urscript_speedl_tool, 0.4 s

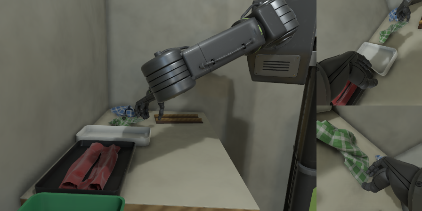R -82 348 1197, 0 100 4, -95 -1 31, 25, tips 12 20 105, 18 59 106, 3 58 106, -11 59 103, -23 60 92. L -12 245 836, 2 100 4, 91 0 -42, 37, tips 12 -15 104, 17 -64 105, 3 -64 105, -11 -65 102, -23 -66 92. Base. Camera 373, 1 24 97, 100 -2 0

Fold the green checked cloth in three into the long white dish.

speedl(in_tool([0.001, 0.004, 0.016, 0.00, 0.00, 0.00]), a=5) # right
rq_move(175) # right
set_thumb([0.000, 0.000, 0.000]) # right
set_index([0.000, 0.000, 0.000]) # right
set_middle([0.000, 0.000, 0.000]) # right
set_ring([0.000, 0.000, 0.000]) # right
set_little([0.000, 0.000, 0.000]) # right
speedl(in_tool([0.000, 0.000, 0.000, 0.00, 0.00, 0.00]), a=5) # left
rq_move(139) # left
set_thumb([0.000, 0.000, 0.000]) # left
set_index([0.000, 0.000, 0.000]) # left
set_middle([0.000, 0.000, 0.000]) # left
set_ring([0.000, 0.000, 0.000]) # left
set_little([0.000, 0.000, 0.000]) # left
set_base([0.000, 0.000, 0.000])
